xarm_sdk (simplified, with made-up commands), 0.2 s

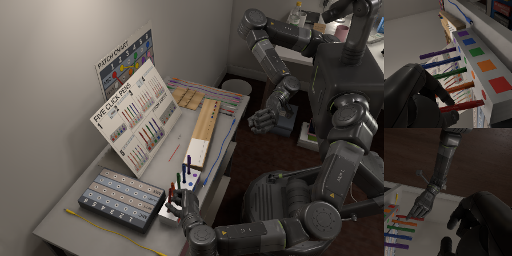R 342 188 1005, 86 35 -37, -28 93 23, 4, tips 17 33 106, 18 61 108, 6 43 74, -10 40 66, -21 39 60. L 573 442 885, 82 -33 -46, 34 94 -7, 0, tips 15 -36 125, 16 -57 126, 6 -44 67, -10 -41 60, -21 -40 54. Base. Camera 441 916 1695, 10 -71 -70, -99 -14 0
right.set_servo_cartesian([341.8, 188.4, 1004.6, 148.3, 64.2, 167.6])
right.set_gripper_position(35)
right.move_thumb(17.5, 33.2, 106.5)
right.move_index(18.2, 61.3, 107.8)
right.move_middle(6.3, 43.2, 74.1)
right.move_ring(-9.8, 40.1, 66.5)
right.move_little(-21.3, 39.2, 59.7)
left.set_servo_cartesian([573.0, 442.4, 885.5, -170.9, 62.4, 168.2])
left.set_gripper_position(0)
left.move_thumb(15.0, -35.9, 124.6)
left.move_index(15.9, -56.8, 125.9)
left.move_middle(6.2, -43.8, 66.6)
left.move_ring(-10.2, -40.7, 59.6)
left.move_little(-21.2, -40.1, 54.3)
base.move(0.0, 0.0, 0.0)

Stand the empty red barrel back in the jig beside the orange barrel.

right.set_servo_cartesian([341.7, 188.5, 1004.7, 148.3, 64.3, 167.5])
right.move_thumb(17.5, 33.3, 106.5)
right.move_index(18.2, 61.5, 107.8)
right.move_middle(6.1, 43.9, 74.4)
right.move_ring(-9.7, 39.5, 66.1)
right.move_little(-21.0, 39.2, 60.0)
left.set_servo_cartesian([576.5, 444.7, 885.8, -165.7, 59.6, 173.0])
left.move_thumb(15.7, -43.2, 122.4)
left.move_index(16.7, -50.4, 123.8)
left.move_middle(6.1, -43.7, 66.3)
left.move_ring(-10.5, -40.9, 59.3)
left.move_little(-20.7, -40.1, 54.4)
